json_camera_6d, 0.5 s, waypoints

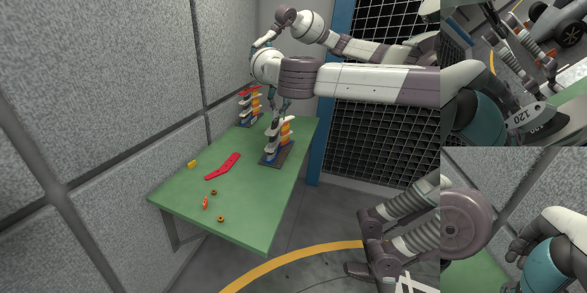R 226 -449 1085, 8 87 49, -99 1 14, 30, tips 21 33 153, 33 83 155, 9 83 154. L 300 -197 1030, 4 85 53, -86 -23 44, 14, tips 22 -43 152, 34 -78 154, 9 -75 154. Base. Camera 1422, -8 -87 -49
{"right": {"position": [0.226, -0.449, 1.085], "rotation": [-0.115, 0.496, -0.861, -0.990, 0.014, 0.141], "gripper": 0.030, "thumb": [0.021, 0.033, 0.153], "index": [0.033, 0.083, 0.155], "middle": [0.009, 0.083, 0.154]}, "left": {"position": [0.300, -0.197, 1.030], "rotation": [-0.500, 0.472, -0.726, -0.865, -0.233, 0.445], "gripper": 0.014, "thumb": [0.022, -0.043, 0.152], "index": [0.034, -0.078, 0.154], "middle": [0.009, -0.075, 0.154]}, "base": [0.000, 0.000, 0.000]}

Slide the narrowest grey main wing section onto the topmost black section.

{"right": {"position": [0.226, -0.449, 1.085], "rotation": [-0.115, 0.494, -0.862, -0.990, 0.014, 0.140], "gripper": 0.030, "thumb": [0.021, 0.033, 0.153], "index": [0.033, 0.083, 0.155], "middle": [0.009, 0.083, 0.154]}, "left": {"position": [0.302, -0.180, 1.039], "rotation": [-0.501, 0.472, -0.726, -0.865, -0.234, 0.444], "gripper": 0.000, "thumb": [0.024, -0.072, 0.140], "index": [0.032, -0.061, 0.148], "middle": [0.008, -0.059, 0.147]}, "base": [0.000, 0.000, 0.000]}
